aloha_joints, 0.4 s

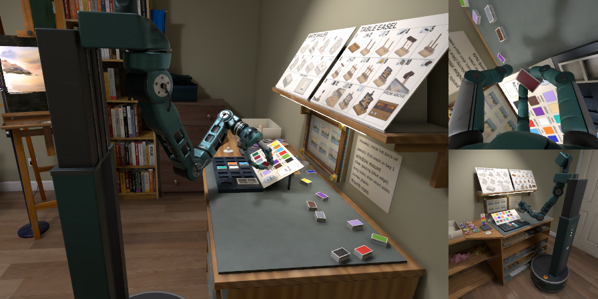R joints -46 21 108 -82 -105 -105, 494 148 957, 55 -29 -78, -28 81 -51, 34, tips 0 -29 153, 19 11 152, -20 12 153. Torso joints 635. Base. Camera 186 -849 1361, 13 94 -32, 99 -13 3
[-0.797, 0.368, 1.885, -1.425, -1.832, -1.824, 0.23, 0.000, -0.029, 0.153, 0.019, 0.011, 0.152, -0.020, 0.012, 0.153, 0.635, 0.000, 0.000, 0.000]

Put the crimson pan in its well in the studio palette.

[-1.032, 0.387, 1.926, -1.317, -1.849, -1.853, 0.13, 0.000, -0.030, 0.153, 0.011, 0.007, 0.149, -0.012, 0.007, 0.149, 0.635, 0.000, 0.000, 0.000]
